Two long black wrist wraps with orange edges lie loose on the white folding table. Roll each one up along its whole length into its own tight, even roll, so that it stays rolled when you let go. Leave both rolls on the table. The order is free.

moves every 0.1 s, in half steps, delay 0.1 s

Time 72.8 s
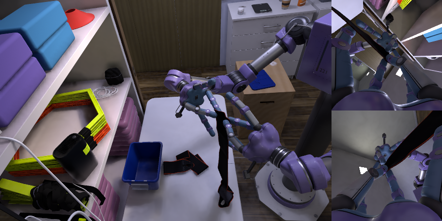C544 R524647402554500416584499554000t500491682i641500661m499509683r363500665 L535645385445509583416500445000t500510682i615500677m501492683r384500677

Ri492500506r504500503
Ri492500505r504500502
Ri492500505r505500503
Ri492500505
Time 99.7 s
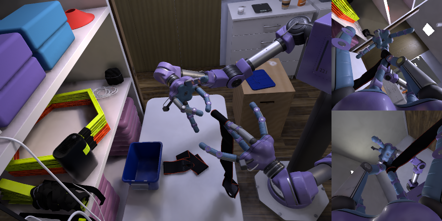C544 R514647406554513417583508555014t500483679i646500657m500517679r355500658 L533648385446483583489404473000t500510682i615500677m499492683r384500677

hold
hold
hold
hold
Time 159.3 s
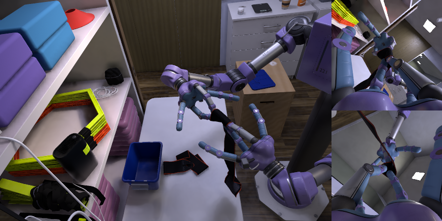C544 R522648400554514417519402496005t500488678i644500659m500513678r356500660 L533648384446482582497403477000t500509683i615500677m500492683r384500677

hold
hold
hold
hold
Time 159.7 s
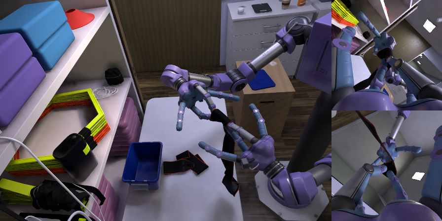C544 R522648400554514417519402496005t500488678i644500659m500513678r356500660 L533648384446482582497403477000t500509683i615500677m500492683r384500677

hold
hold
hold
hold
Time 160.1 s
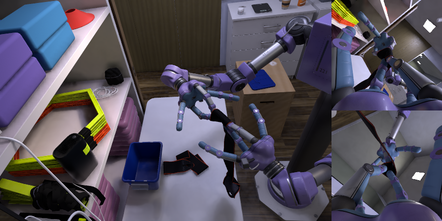C544 R522648400554514417519402496005t500488678i644500659m500513678r356500660 L533648384446482582497403477000t500509683i615500677m500492683r384500677

hold
hold
hold
hold
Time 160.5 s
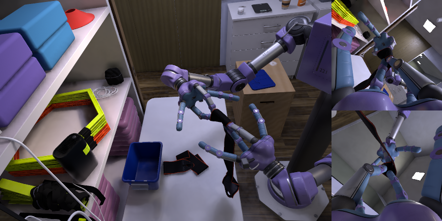C544 R522648400554514417519402496005t500488678i644500659m500513678r356500660 L533648384446482582497403477000t500509683i615500677m500492683r384500677

hold
hold
hold
hold
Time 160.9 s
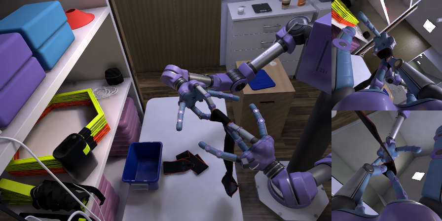C544 R522648400554514417519402496005t500488678i644500659m500513678r356500660 L533648384446482582497403477000t500509683i615500677m500492683r384500677

hold
hold
hold
hold
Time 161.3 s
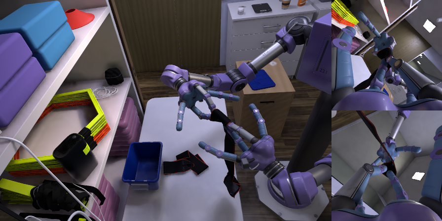C544 R522648400554514417519402496005t500488678i644500659m500513678r356500660 L533648384446482582497403477000t500509683i615500677m500492683r384500677

hold
hold
hold
hold
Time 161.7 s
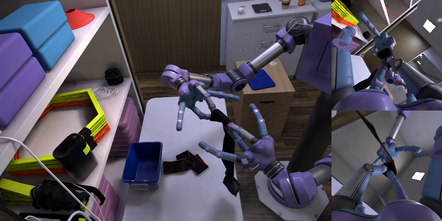C544 R522648400554514417519402496005t500488678i644500659m500513678r356500660 L533648384446482582497403477000t500509683i615500677m500492683r384500677

hold
hold
hold
hold
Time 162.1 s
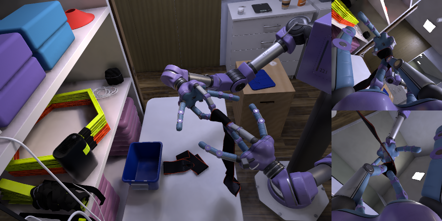C544 R522648400554514417519402496005t500488678i644500659m500513678r356500660 L533648384446482582497403477000t500509683i615500677m500492683r384500677

hold
hold
hold
hold
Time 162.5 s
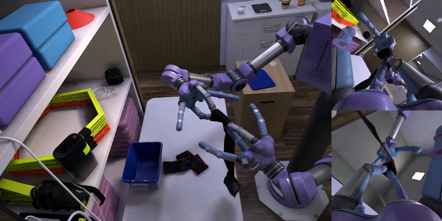C544 R522648400554514417519402496005t500488678i644500659m500513678r356500660 L533648384446482582497403477000t500509683i615500677m500492683r384500677

hold
hold
hold
hold
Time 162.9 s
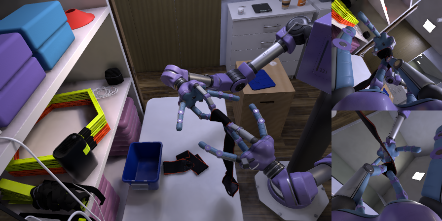C544 R522648400554514417519402496005t500488678i644500659m500513678r356500660 L533648384446482582497403477000t500509683i615500677m500492683r384500677

hold
hold
hold
hold
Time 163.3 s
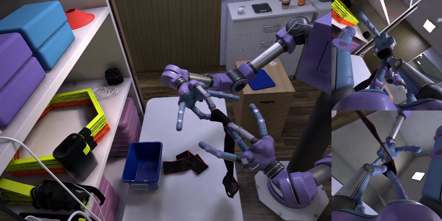C544 R522648400554514417519402496005t500488678i644500659m500513678r356500660 L533648384446482582497403477000t500509683i615500677m500492683r384500677

hold
R496500504
R493502511
R489504517
R487504519
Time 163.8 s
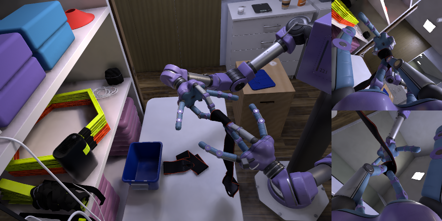C544 R521648402554514417519402496005t500488678i644500659m500513678r356500660 L533648385446482582497403477000t500509683i615500677m500492683r384500677

R486502523t500498501i501500499m500502501r499500499
R484500525498500502500t500496501m500504501r498500498
R488490525495498508500t500494501i502500498m500506501
R496478520487496517500t500495500
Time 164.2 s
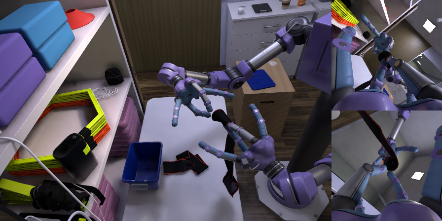C544 R518649407554514417520402497010t500485679i645500659m500515679r355500659 L533648385446482582497403477000t500509683i615500677m500492683r384500677

R503474514486496523500r499500499
R509476507486496523500
R506484502491498515500
R502494500
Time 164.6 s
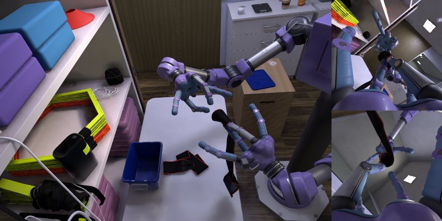C544 R518643409554514417535407507018t500481679i646500657m500519679r354500657 L533648384446482582497403477000t500509683i615500677m500492683r384500677

hold
hold
hold
hold
